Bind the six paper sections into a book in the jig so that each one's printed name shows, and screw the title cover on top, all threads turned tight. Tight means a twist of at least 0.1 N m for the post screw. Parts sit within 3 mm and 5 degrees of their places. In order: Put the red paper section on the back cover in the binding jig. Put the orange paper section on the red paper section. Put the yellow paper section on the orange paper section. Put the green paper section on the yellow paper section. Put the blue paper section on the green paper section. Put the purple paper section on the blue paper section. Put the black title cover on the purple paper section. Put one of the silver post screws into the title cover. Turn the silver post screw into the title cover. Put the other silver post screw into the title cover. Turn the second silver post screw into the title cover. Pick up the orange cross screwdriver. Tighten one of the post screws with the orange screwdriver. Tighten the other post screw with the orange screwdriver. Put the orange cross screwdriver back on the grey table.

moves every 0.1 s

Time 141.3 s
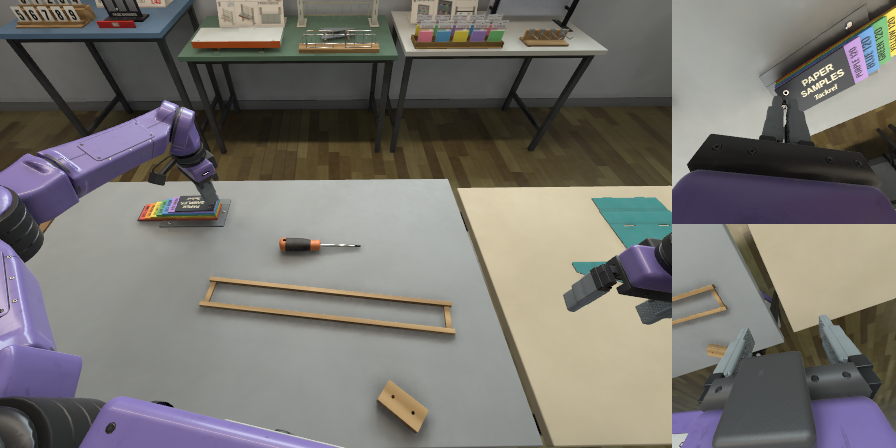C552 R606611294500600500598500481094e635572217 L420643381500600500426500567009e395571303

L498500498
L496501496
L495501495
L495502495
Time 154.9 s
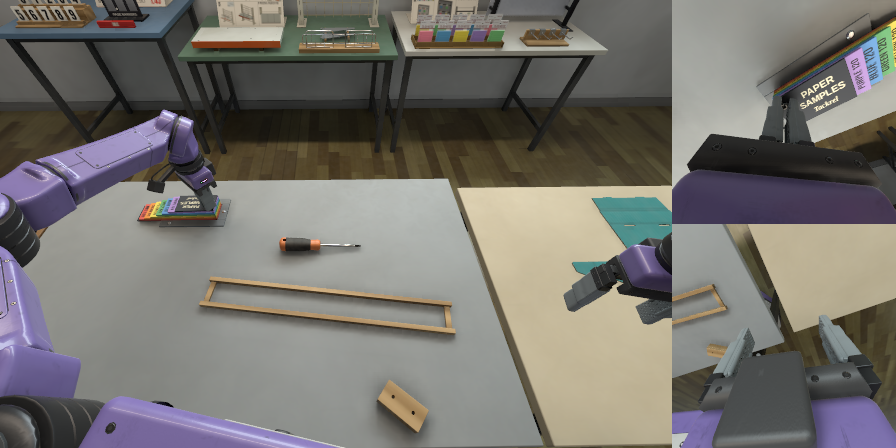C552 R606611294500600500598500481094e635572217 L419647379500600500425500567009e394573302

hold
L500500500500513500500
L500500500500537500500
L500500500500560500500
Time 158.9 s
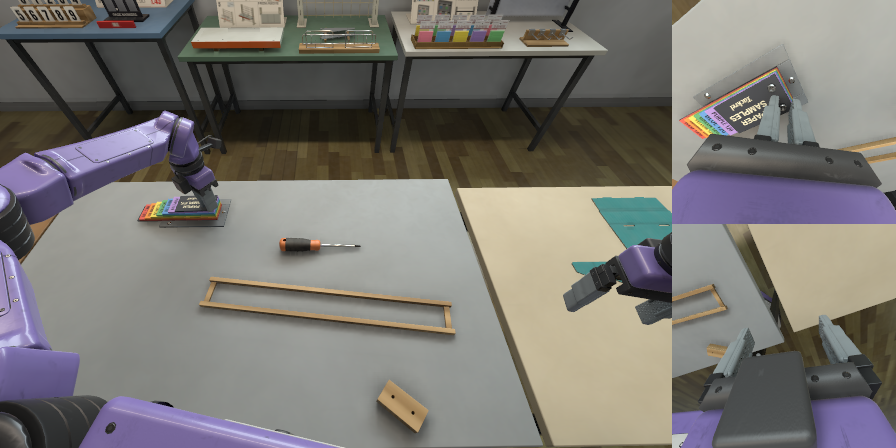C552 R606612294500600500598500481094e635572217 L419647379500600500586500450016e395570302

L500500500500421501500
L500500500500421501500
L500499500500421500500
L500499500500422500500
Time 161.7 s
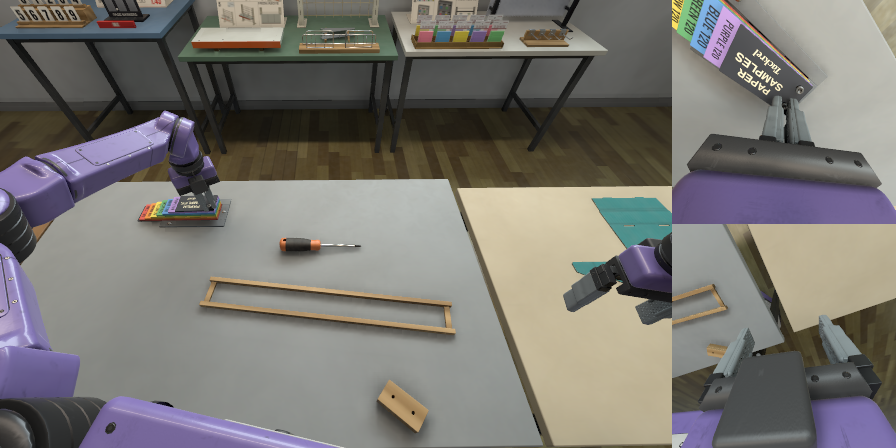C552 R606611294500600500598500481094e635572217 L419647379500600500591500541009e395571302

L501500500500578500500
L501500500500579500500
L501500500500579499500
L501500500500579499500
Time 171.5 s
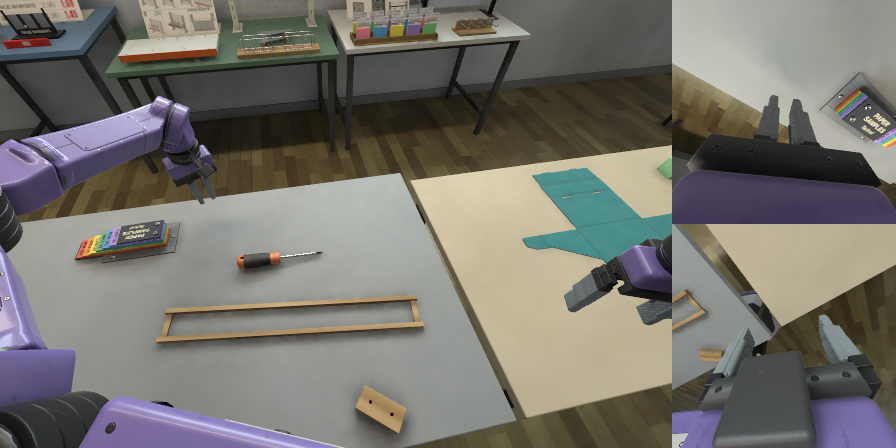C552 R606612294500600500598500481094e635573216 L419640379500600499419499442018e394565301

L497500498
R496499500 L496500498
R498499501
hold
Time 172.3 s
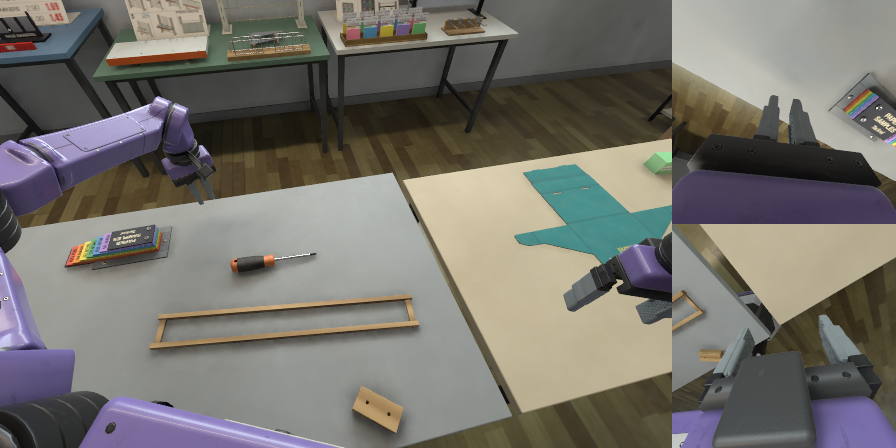C552 R606611294500600500598500481094e635572217 L419640379500600500419500441018e395565302

L502498497499498499500
L505496493497495497500
L512491482492487493500
L518488470487478487500
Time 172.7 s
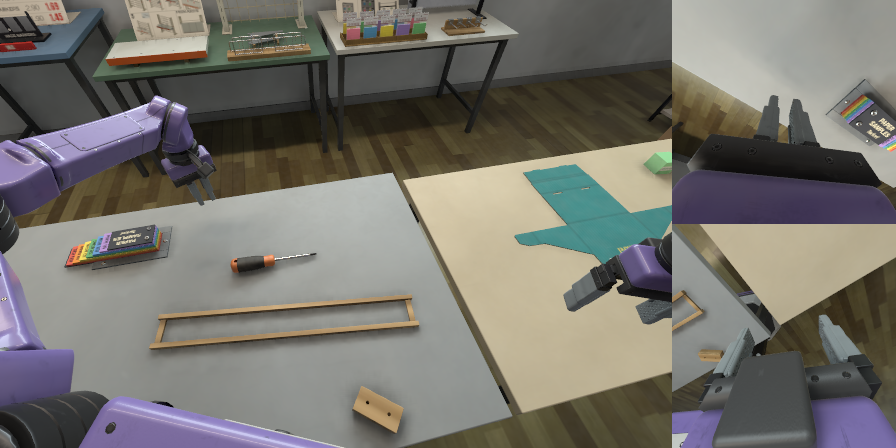C552 R606611294500600500598500481094e635572217 L420639377503600497422500437018e394565301

L526486459482471480500
L531486453479466473532
L535489452479464468500
L536491453480464464500
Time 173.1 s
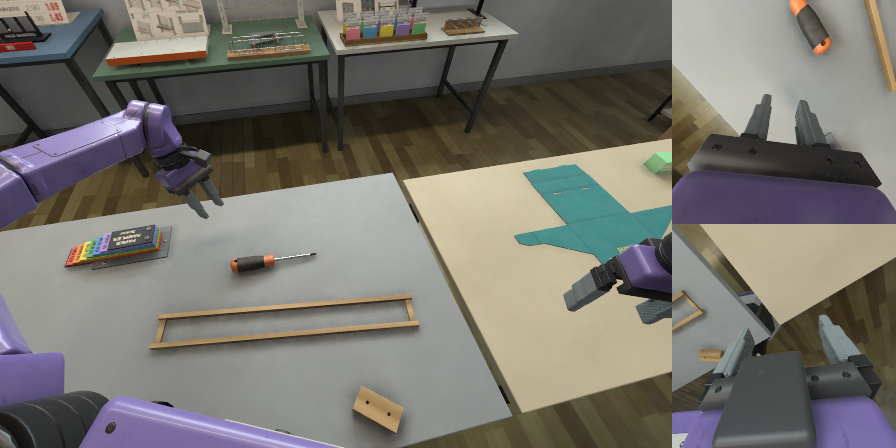C552 R606611294500600500598500481094e635572217 L428635365527595483445501417036e387567294

L534492456484465463500
L532493459488466463500
L530495463493467464500
L528500465496468467500
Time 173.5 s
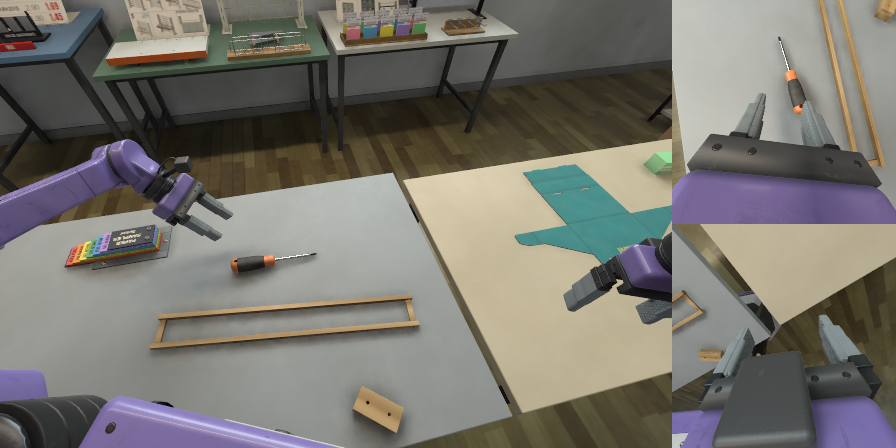C552 R606611294500600500598500481094e635572217 L441632350572569490486501401050e376574277

L524510470499471472500
L519521476500476478500
L512531484501483486500
L506534491501490492500
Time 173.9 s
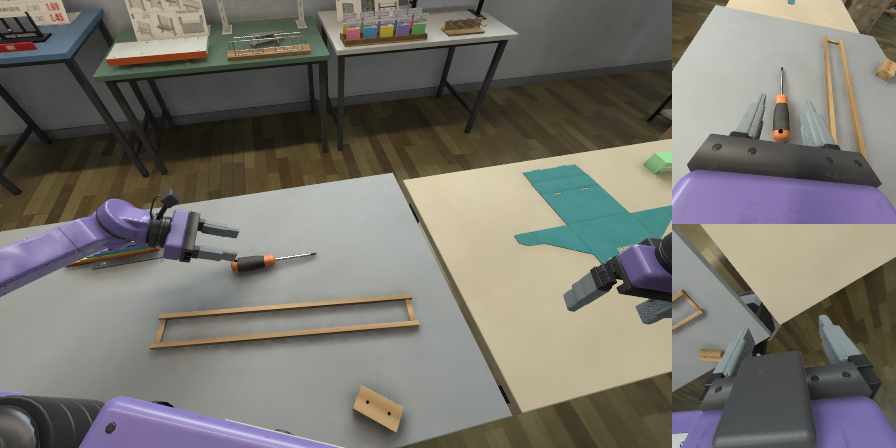C552 R606611294500600500598500481094e635572218 L448638341588546513515500401050e371578263

L502528496
L501519499
L500510499
hold
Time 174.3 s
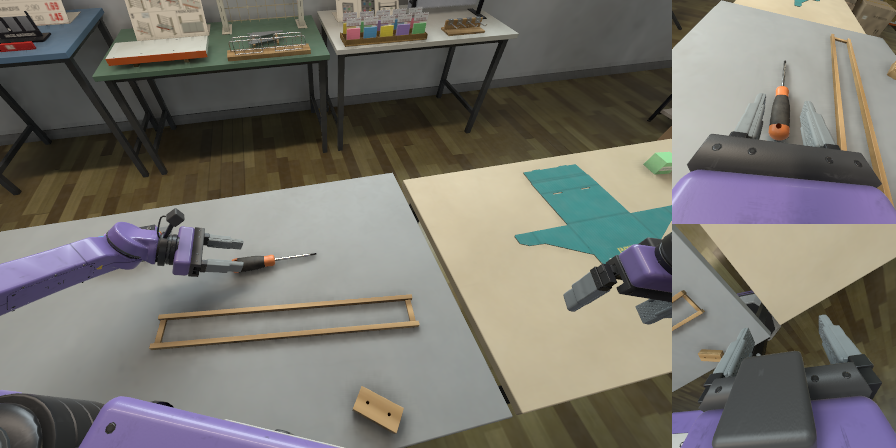C552 R606611294500600500598500481094e635572217 L448645340588544517519500402050e371579264

hold
hold
hold
L501501501500499500500
L501504501
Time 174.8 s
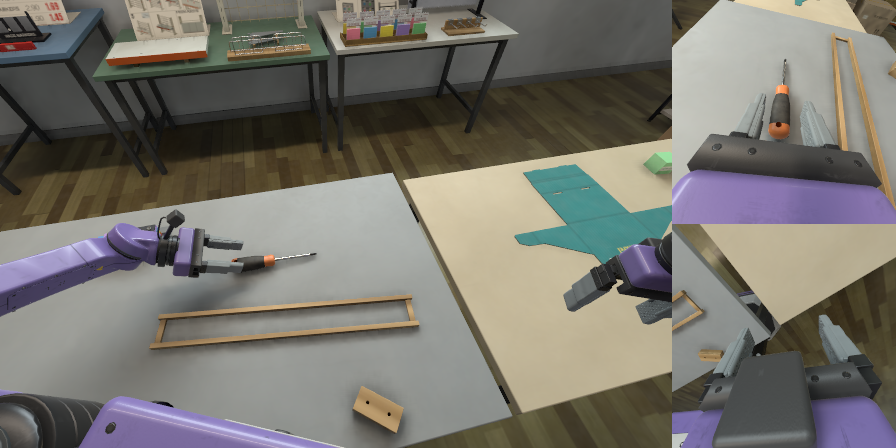C552 R606611294500600500598500481094e635572217 L448646340588544517519500402050e371579264

L501510501
L501515501500499500500
L501519501
L501520500
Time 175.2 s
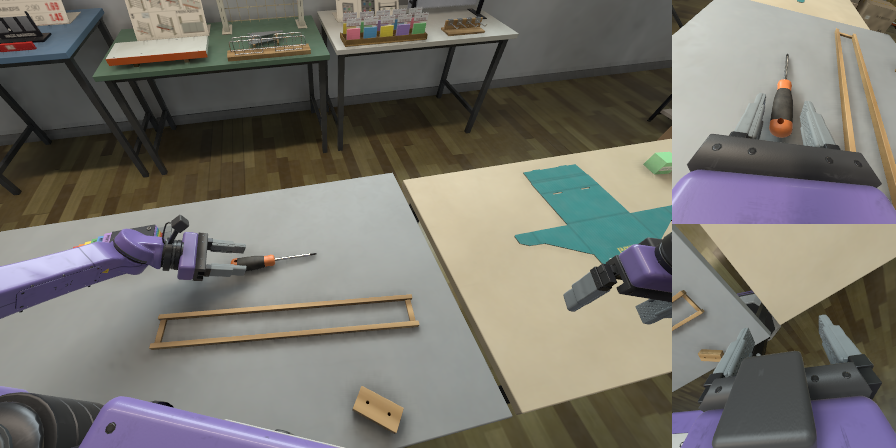C552 R606611294500600500598500481094e635572217 L449651340588544518520500402050e372579267

L500516500
L500511499
hold
hold
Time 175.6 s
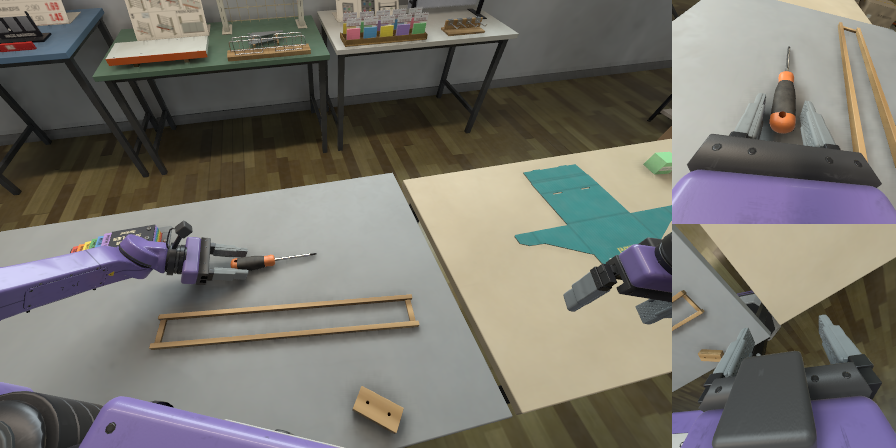C552 R606611294500600500598500481094e635572217 L449654340588544518520500402050e373579269

hold
L500500500500500500460
L500500500500500500460
L500500500500500500465
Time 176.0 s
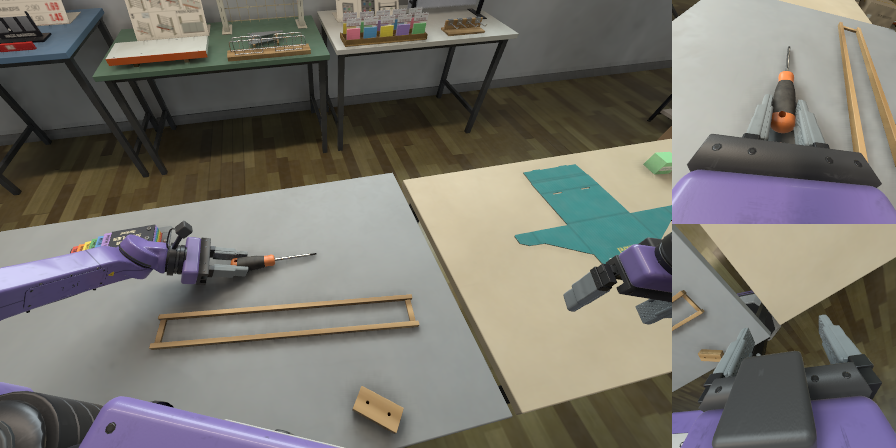C552 R606611294500600500598500481094e635572217 L449654340588544518520500402032e373579269

hold
L500499500
L500496500
L500491500
L500480500
L500470500
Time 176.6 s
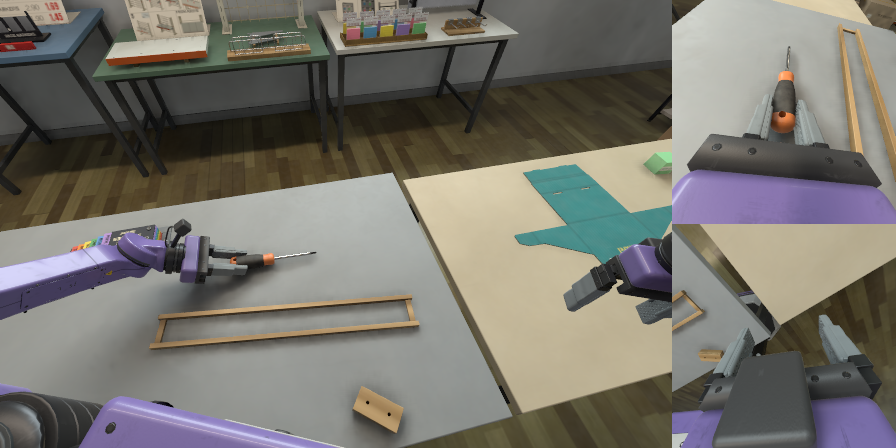C552 R606611294500600500598500481094e635572217 L448653340588544518520500402032e372579268

L500462500
L500461500
L500468500
L500478500
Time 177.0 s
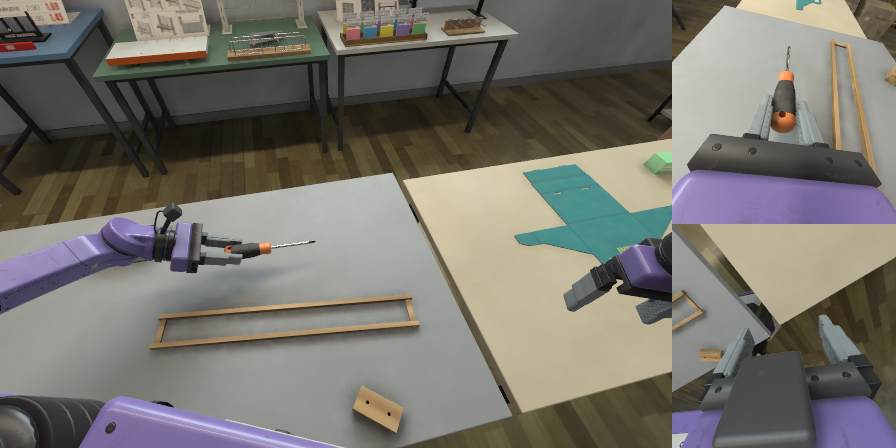C552 R606611294500600500598500481094e635572217 L448640340588544519521500402032e371579261

L500489500
hold
hold
hold
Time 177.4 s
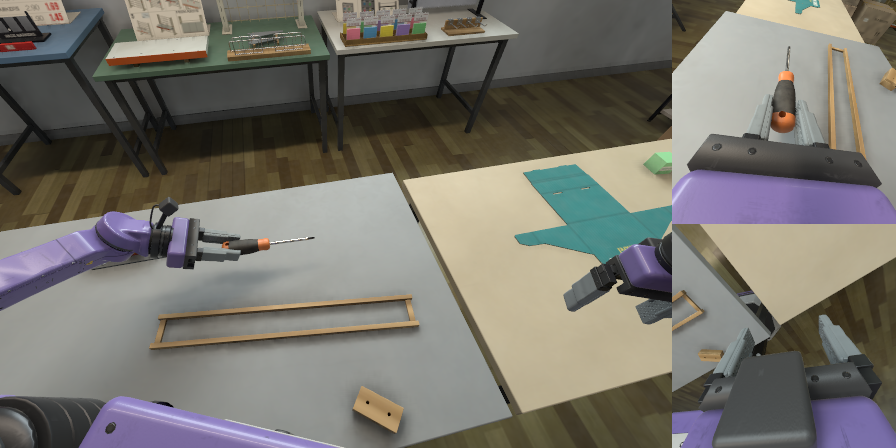C552 R606611294500600500598500481094e635572217 L448637340588544518520500402032e370579259

B499500499
B492500489
B481500474
L501498498 B473501462
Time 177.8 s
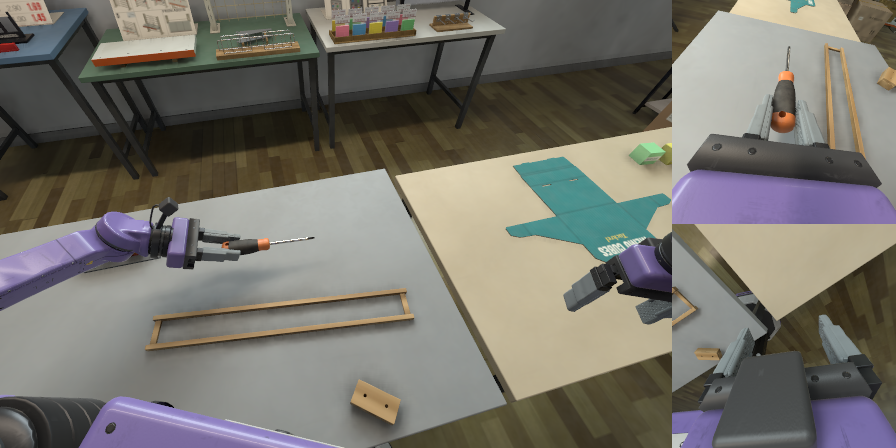C552 R606611294500600499598500481094e635572216 L448638340588544518520500402032e371578258

R501498494 B474501465
R501499496 B485500480
R499501503 L499501502
hold
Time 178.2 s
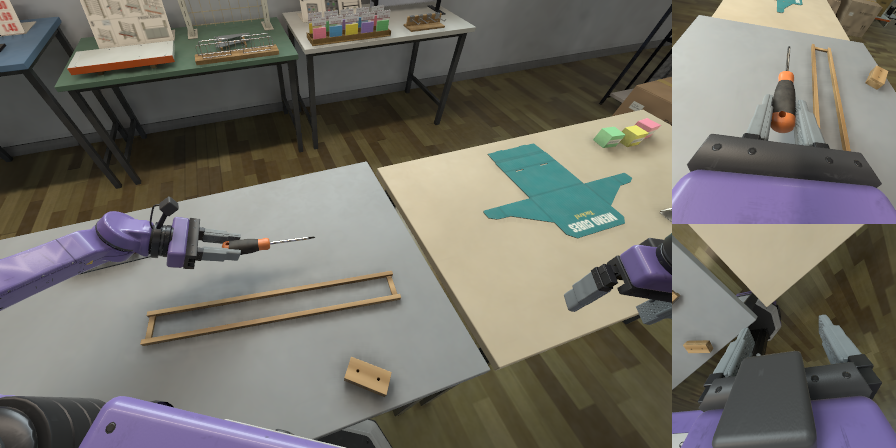C552 R606611295500600501598500481094e635573218 L448637341588544519521501402032e370579260

R499502506
hold
hold
hold
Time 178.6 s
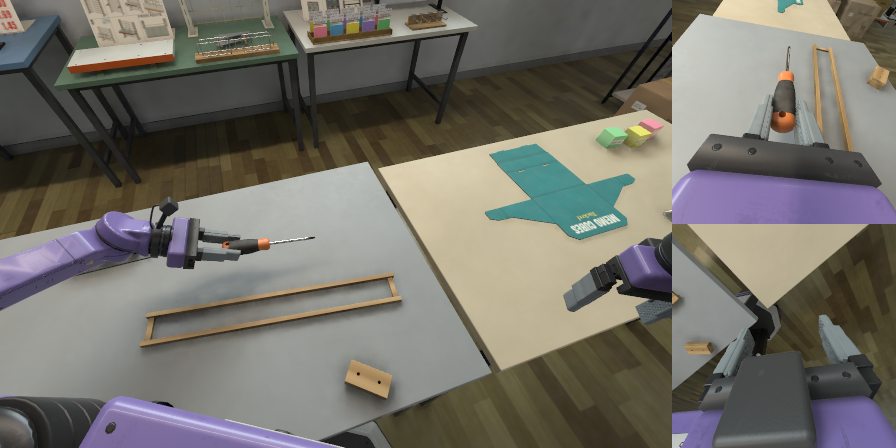C552 R606611295500600500598500481094e635572218 L448637341588544519520500402032e370579260

hold
hold
hold
hold
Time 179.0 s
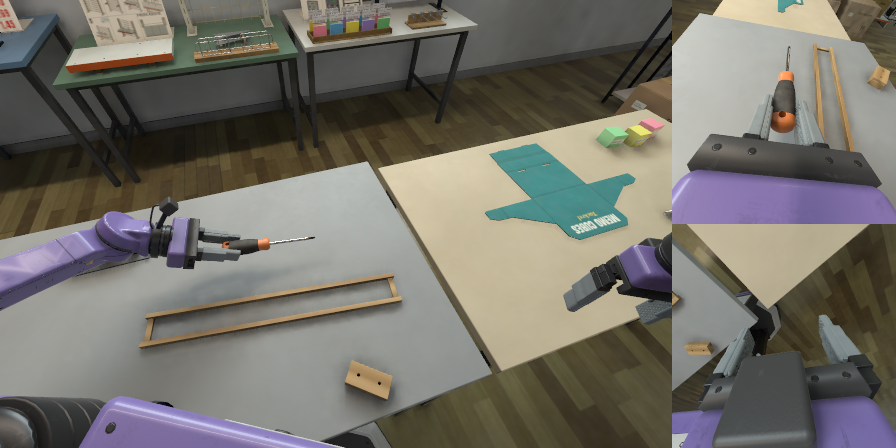C552 R606611294500600500598500481094e635572217 L449637340588544518520500402032e370579259

hold
hold
L500499500
L500498500
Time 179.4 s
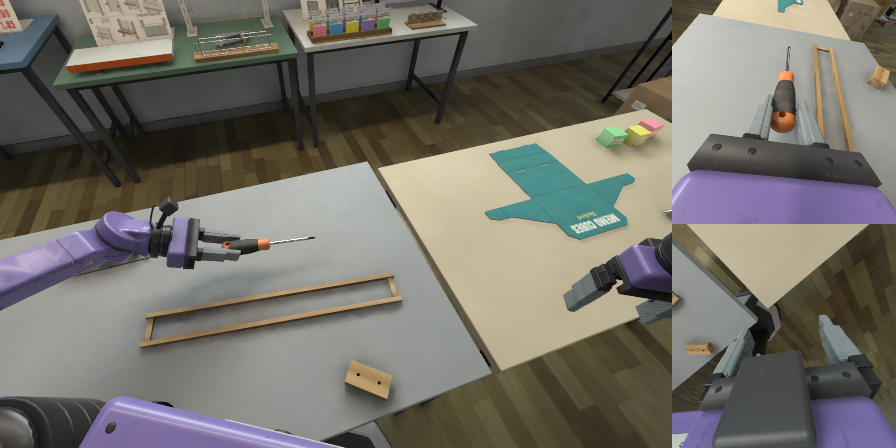C552 R606611294500600500598500481094e635572217 L449637340588544518520500402032e370579259

L499495499500499501500
L499493497500497502500
L496490490499492505500
L493486481497486507500
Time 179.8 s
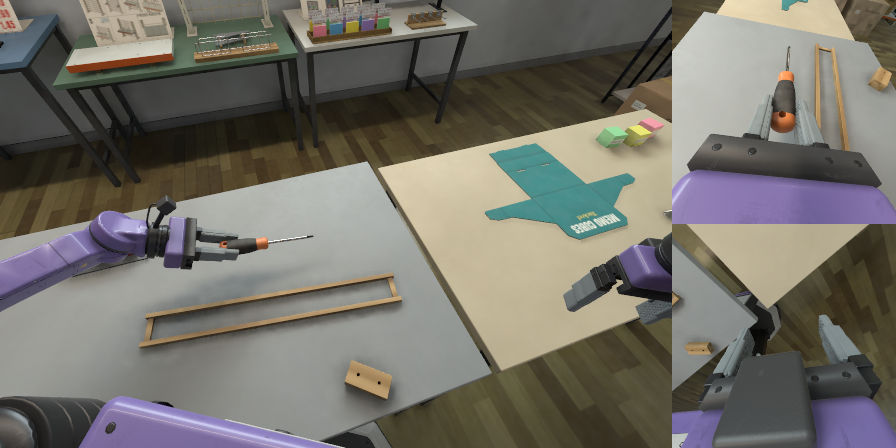C552 R606611294500600500598500481094e635572217 L448635339585547522525500403032e370579256

L490481469495475511500
L487476464493466514500
L484474481491461515500
L480474505490461513500
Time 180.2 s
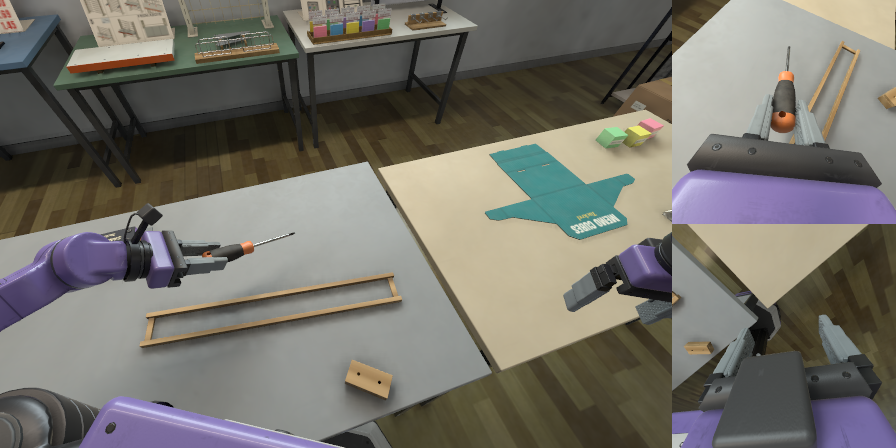C552 R606611295500600500598500481094e635572218 L443627330563562546559500419032e371574234

L478476526489462511500
L490478533487461510500e494499533
L508478531486459509500e495511564
L525476527486457508500
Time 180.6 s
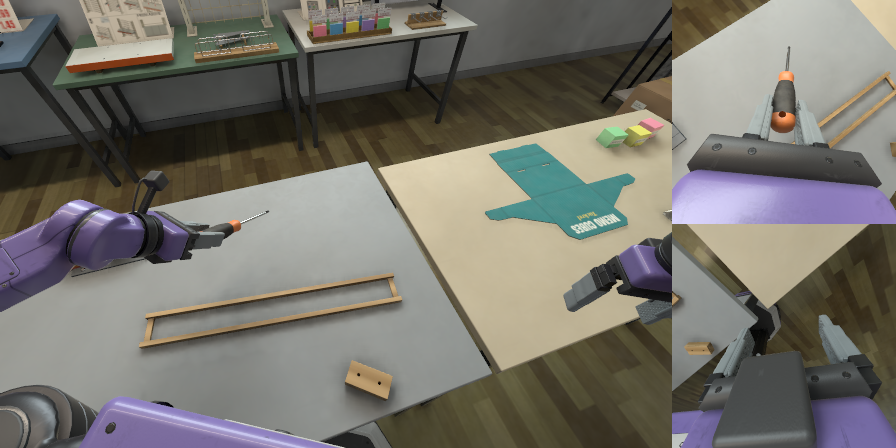C552 R606611294500600500598500481094e636572217 L441621339532577556588499452032e370571241

L532473512485453507500
L531471488481448504500
L523471470477443501500
L504470470475438497500
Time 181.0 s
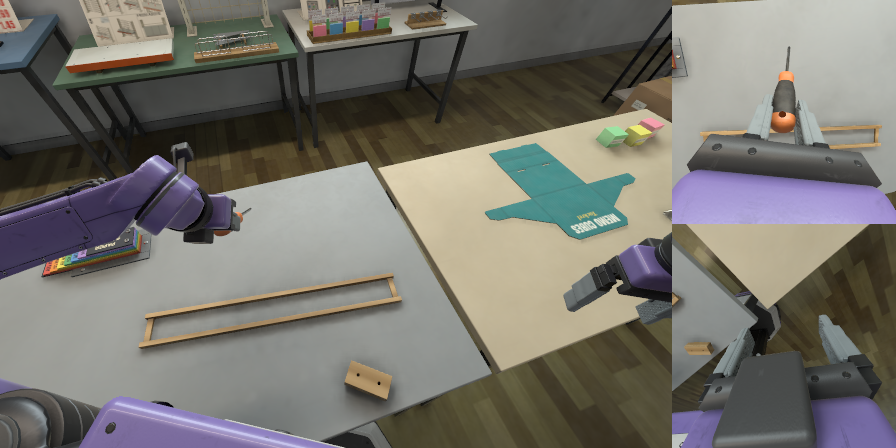C552 R606611294500600500598500481094e635572217 L450611336497589546600498509032e374574273

L485471487473435493500
L467473518473433487500
L454476544475433482500
L438479558480433478500
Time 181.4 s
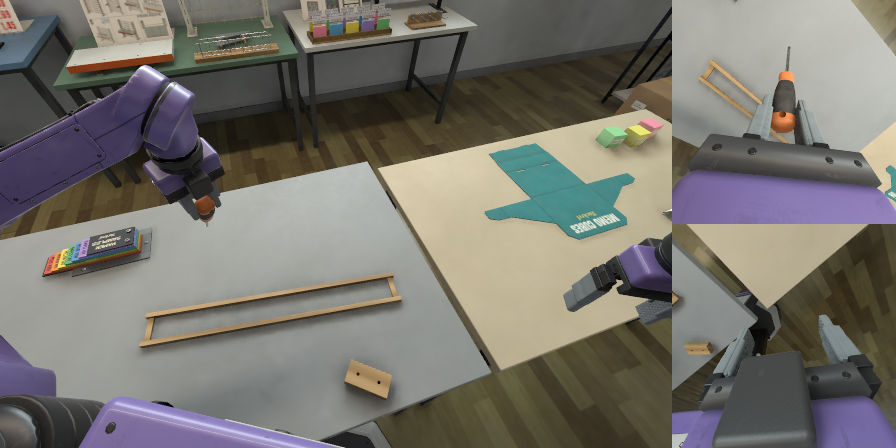C552 R606611294500600500598500481094e635572217 L439603342490599510565499576032e380571286

L424482558485433476500
L410484549491433474500
L401487539497433474500
L398491526502433476500
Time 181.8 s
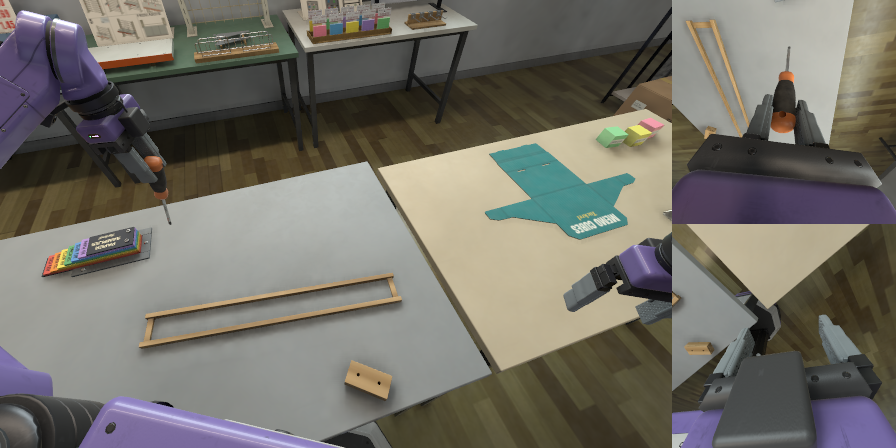C552 R606611294500600500598500481094e635572217 L410598358516599502494499600032e379571283

L403495516505436480500
L415498507506442485500
L431502502507451489500
L450506499506462493500
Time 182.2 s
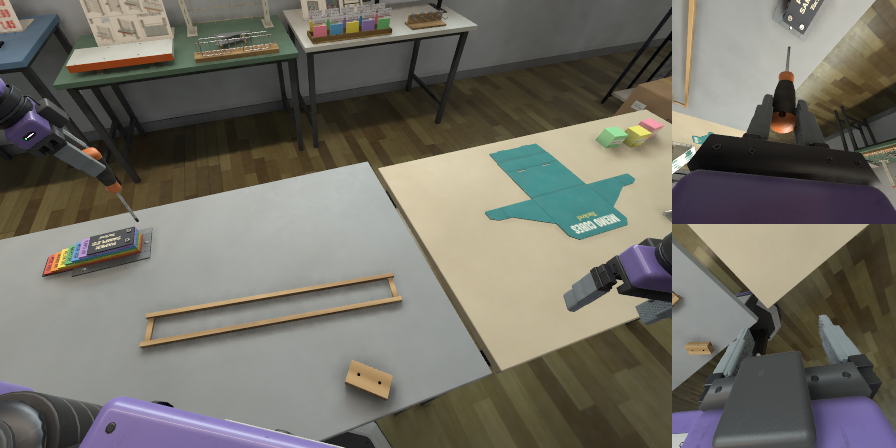C552 R606611294500600500598500481094e636572217 L383597361526594523435500576032e373572271

L467511498504473496500
L481513499502484498500
L491513500
L497510500500497500500
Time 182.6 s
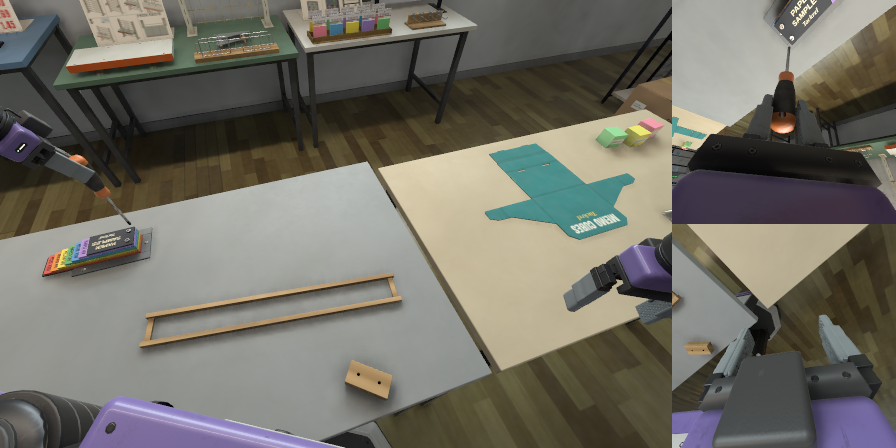C552 R606611294500600500598500481094e635572217 L376602361524592530421500562032e371572264

L499506500
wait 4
L500500500
hold
hold
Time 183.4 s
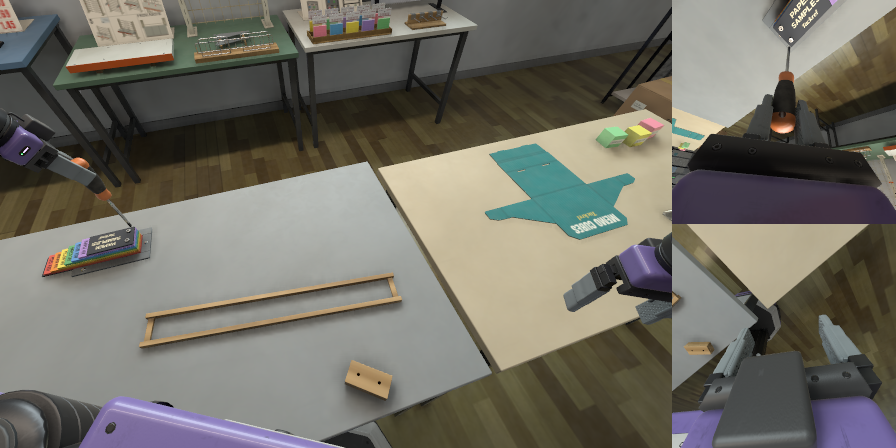C552 R606611294500600500598500481094e635572217 L376603361523593530421500561032e371573264

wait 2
L500500499
L499500498
L497501496
L495501495
L495501495
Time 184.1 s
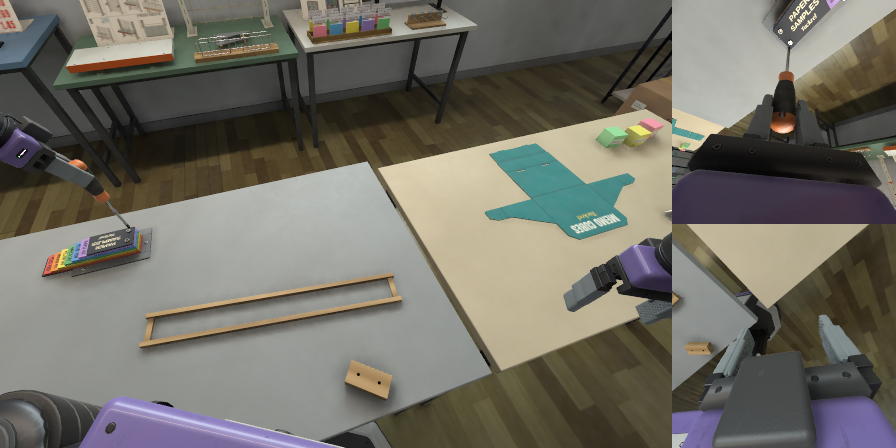C552 R606611294500600500598500481094e635572217 L375603360523593530421500561032e371573263

L496501496
L498502497
L499503499
L500505500
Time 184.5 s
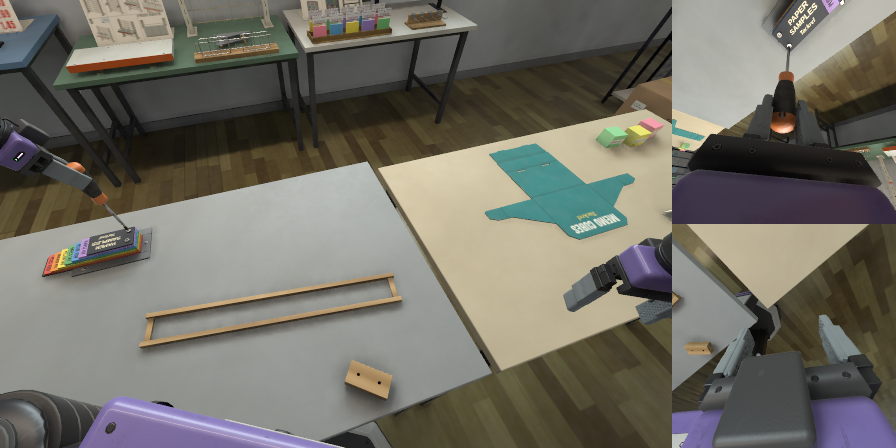C552 R606611294500600500598500481094e635572217 L374604359523593530421500561032e371573262

L500506500
L500506500
L500505500500501500500
L500506500499505500500
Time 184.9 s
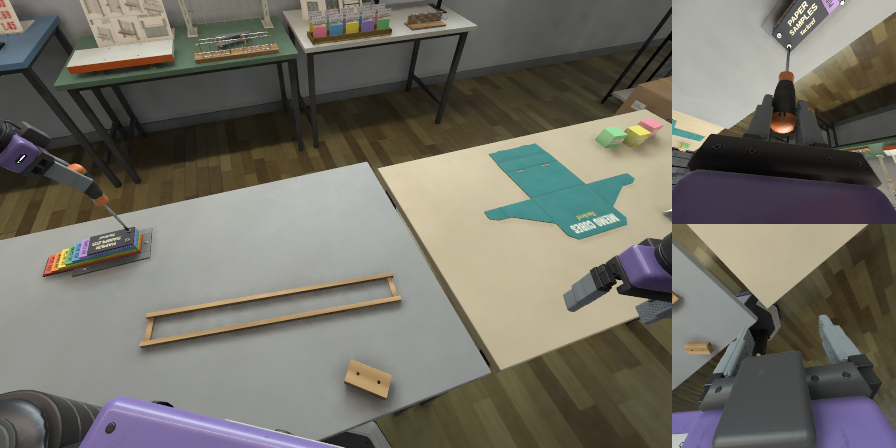C552 R605611294500600500598500481094e635572218 L374605359523592530421499561032e370573262

L500506501499510500500
L500506501499519500500
L500506501499529500500
L500506501499541500500
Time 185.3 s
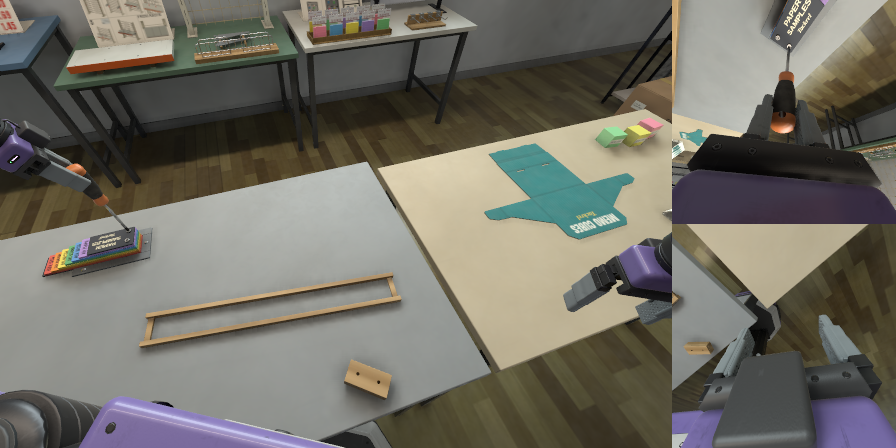C552 R605612294500600500598500481094e635572218 L374605359529593524437499578032e371573265

L500506501499549500500
L500506501499555500500
L500506501499558500500
L500506501500559500500
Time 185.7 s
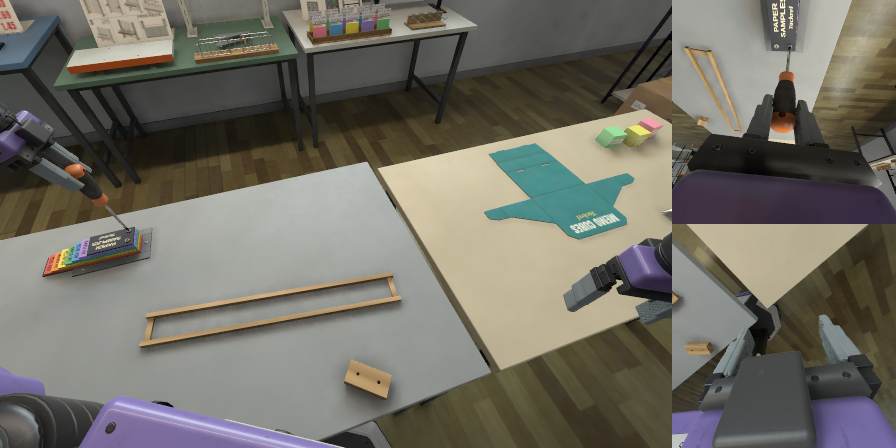C552 R605612294500600500598500481094e635572218 L374605359537593502494500600032e375572278

L500506501500560500500
L499506501500560500500
L499505502500560500500
L499505502501560500500
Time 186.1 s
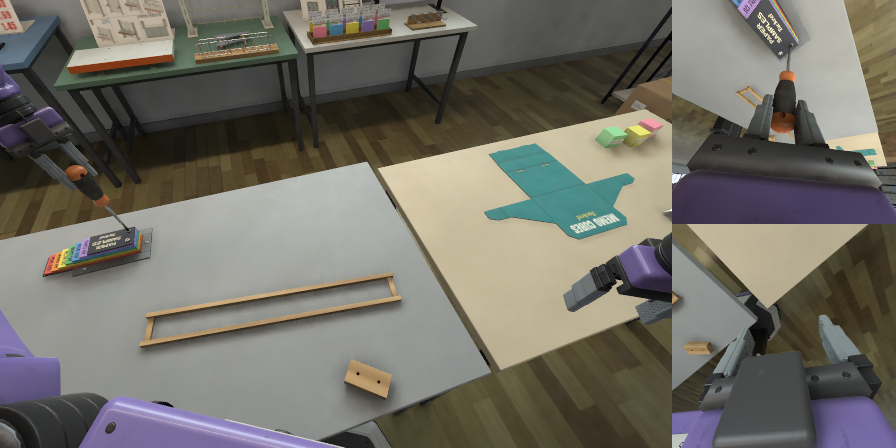C552 R605611294500600500598500481094e635572218 L374605359530593477558501582032e385567293

L498504502501560500500
L498504502501560499500
L498504502501561499500
L498504502501561499500
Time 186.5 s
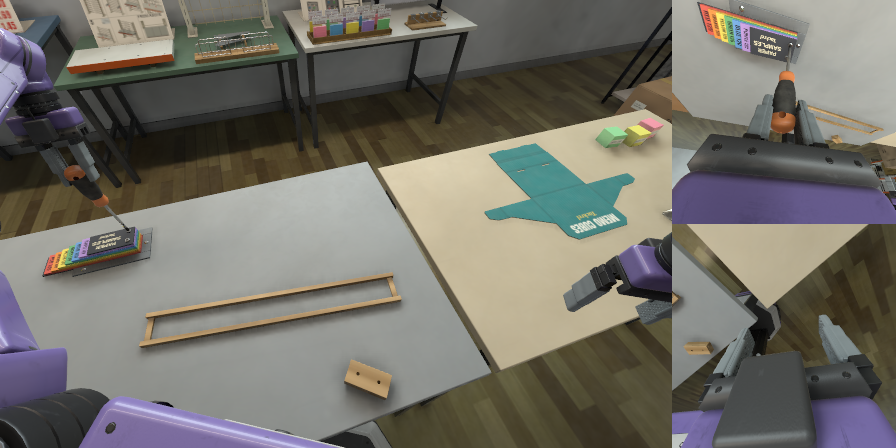C552 R605611294500600500598500481094e635572218 L374605359509593463596501527032e392562299

L499504502501561499500
L499504501500560499500
L499504501500560498500
L499504501500561498500
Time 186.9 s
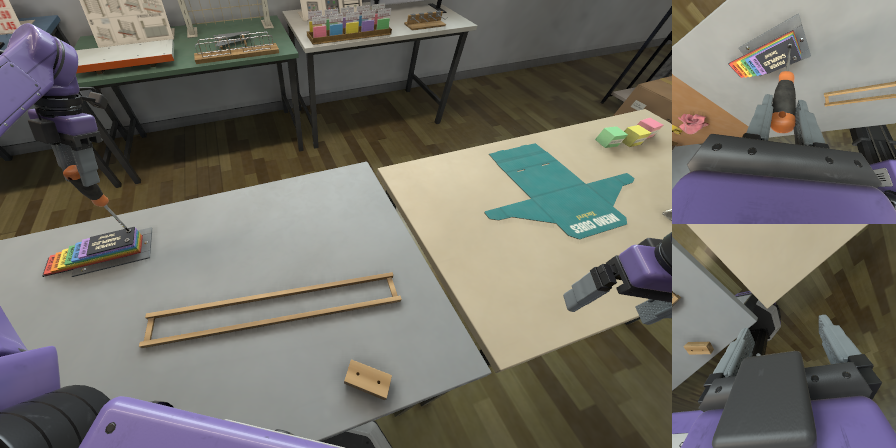C552 R605611294500600500598500481094e635572218 L374605359484593466592501461032e389559296

L499504501499561498500
L499504501499561499500
L500504501499561499500e476513469
L499504500499561499500e476516469
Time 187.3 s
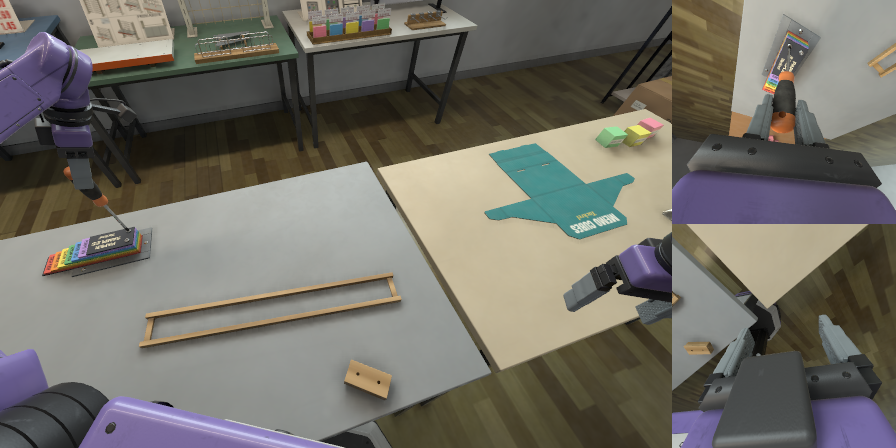C552 R605611294500600500598500481094e635572218 L374605359465592483547501412032e383559287

L499504500499561498500
L499504500499560498500
L499504500499560499500
L500504500499557499500
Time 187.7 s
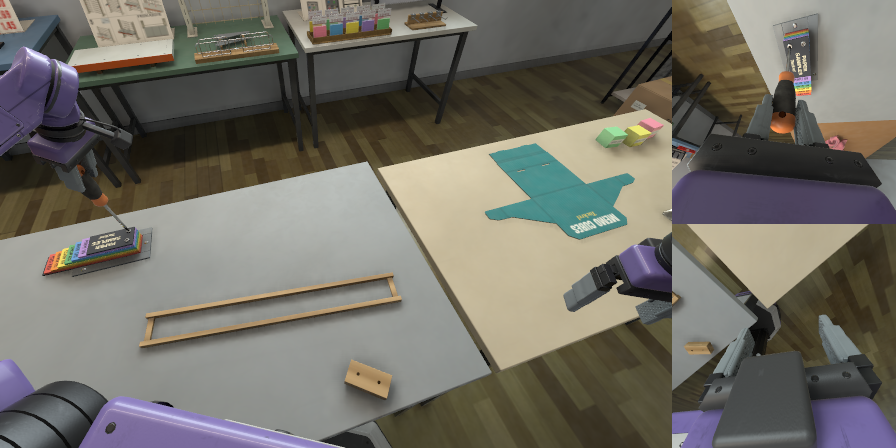C552 R606611294500600500598500481094e635572218 L374605359462592505490501401032e375566276

L500504500499552499500
L500504500499543500500
L500504500499534500500
L500504501499523500500
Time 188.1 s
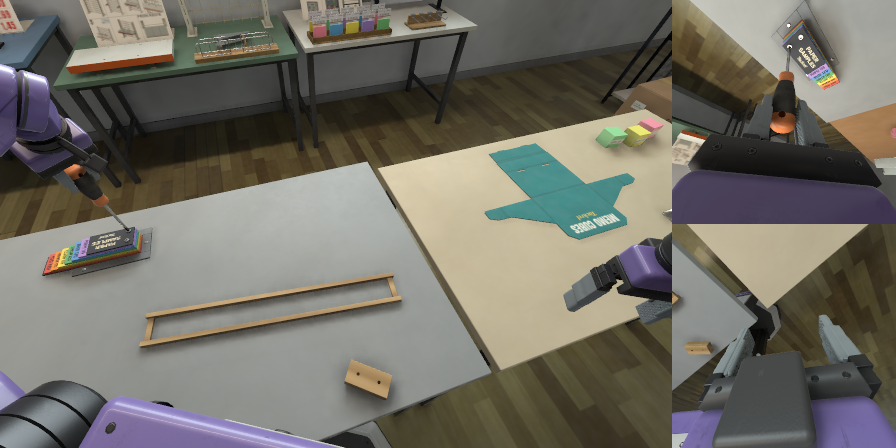C552 R606611294500600500598500481094e635572218 L374605359469592523443501418033e372574268

L500504501498514500500
hold
hold
L499504501499504500500
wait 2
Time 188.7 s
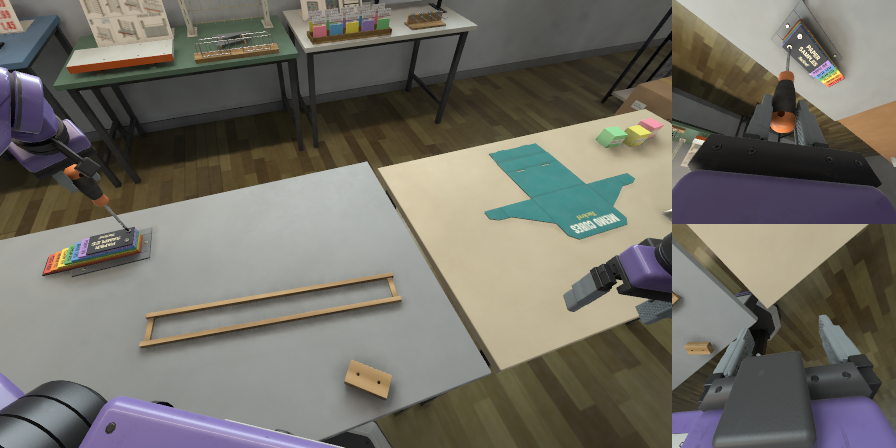C552 R605611294500600500598500481094e635572218 L374605359471592525436500423033e372575267

hold
hold
L499504501
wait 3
L499504501499497500500
L499504501499492500500
L499503501500492500500
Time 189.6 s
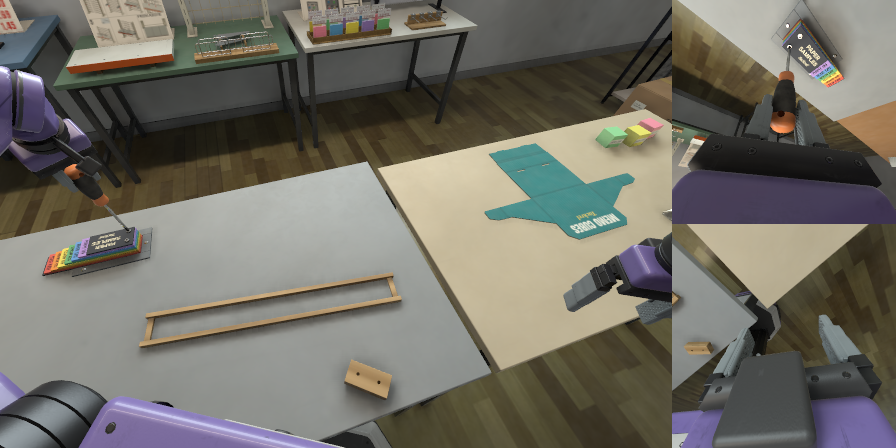C552 R606611294500600500598500481094e635572218 L374605360471593524437500423033e372574267

L499501500
L499498500
L499495500500499499500
L499493500500498500500
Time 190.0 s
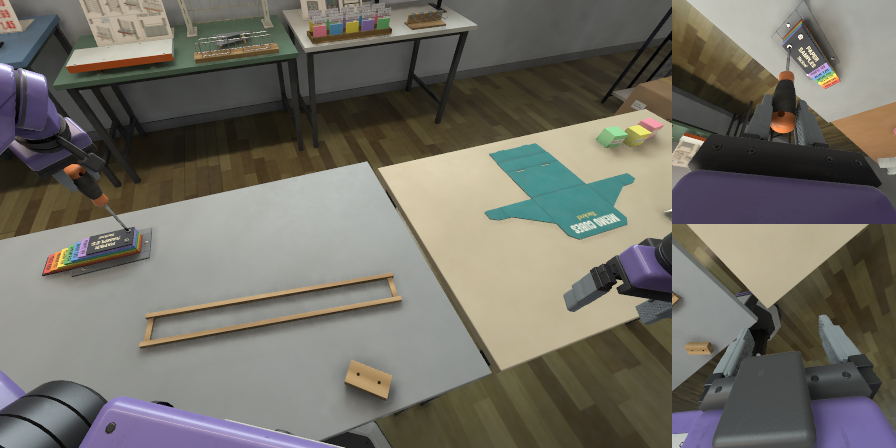C552 R606611294500600500598500481094e635572217 L374605359470593522442500419033e372573268

L500492500500495500500
L501495499500486501500
L501497500500475500500
L500499499500461500500
